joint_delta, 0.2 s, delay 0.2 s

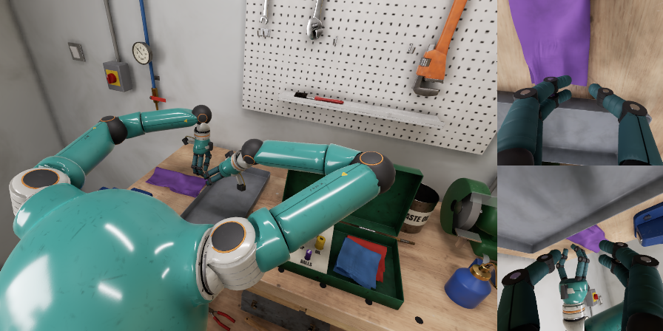R joints 119 76 -89 132 86 -37 -56, 442 -36 129, 31 60 -74, -83 55 10, 54, tips 0 -36 146, 12 35 147, -12 35 147. L joints 105 42 -67 78 -88 97 56, 551 78 58, -5 0 -100, 100 -4 -5, 24, tips 0 21 145, 12 -20 146, -12 -20 146. Torso joints 429. Base. Camera -231 -333 665, 80 23 -55, 30 -95 5

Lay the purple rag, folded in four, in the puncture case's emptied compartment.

R500501500500504500489501t500500500i500500500m500500500 L499499500501499497515499t500501500i500500500m500500500 B500500500
